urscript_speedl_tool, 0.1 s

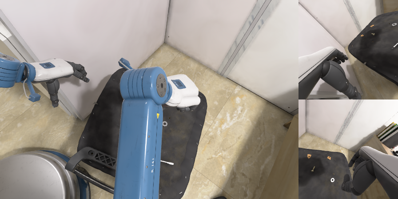R 93 571 294, 0 100 0, 85 0 53, 18, tips 24 39 155, 24 94 157, 9 62 106, -14 57 94, -31 56 85. L -317 666 404, 0 100 0, -62 0 -79, 136, tips 21 16 175, 30 -149 177, 6 -149 178, -18 -150 173, -40 -147 146. Camera 1306, 2 88 48, 100 -3 0

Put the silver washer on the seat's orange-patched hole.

speedl(in_tool([0.002, 0.002, 0.191, 0.00, 0.00, 0.00]), a=5) # right
rq_move(221) # right
set_thumb([0.000, 0.000, 0.000]) # right
set_index([0.000, 0.000, 0.000]) # right
set_middle([0.000, 0.000, 0.000]) # right
set_ring([0.000, 0.000, 0.000]) # right
set_little([0.000, 0.000, 0.000]) # right
speedl(in_tool([0.000, 0.000, 0.000, 0.00, 0.00, 0.00]), a=5) # left
rq_move(0) # left
set_thumb([0.000, 0.000, 0.000]) # left
set_index([0.000, 0.000, 0.000]) # left
set_middle([0.000, 0.000, 0.000]) # left
set_ring([0.000, 0.000, 0.000]) # left
set_little([0.000, 0.000, 0.000]) # left
